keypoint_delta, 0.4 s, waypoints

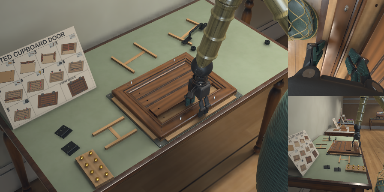R 237 1322 1270, 0 100 0, -62 0 79, 72. Base. Camera 1361, 1 70 71, 100 -1 0

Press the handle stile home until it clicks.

R501506499500500502499499501 B500500499
